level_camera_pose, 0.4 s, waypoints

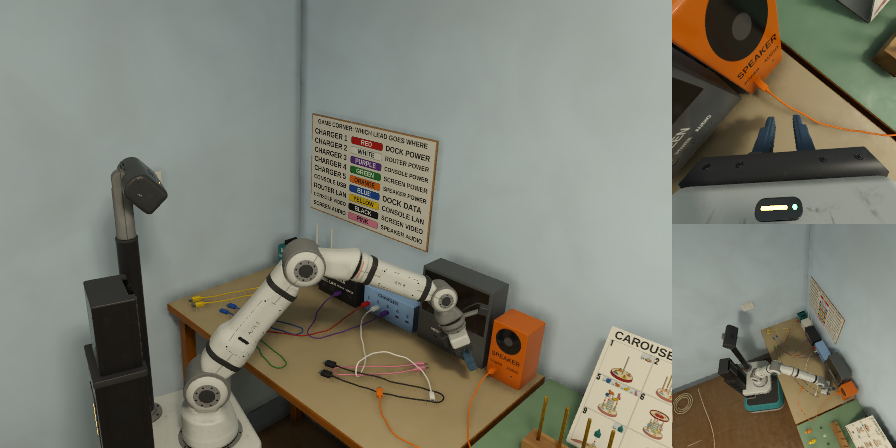R 393 884 1300, 45 89 0, -1 1 -100, 25. Base. Camera 970, 1 36 93, 100 -3 0
R598721575545589500499501400025 B500500500

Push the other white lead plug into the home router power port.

R589722572539590478447502415025
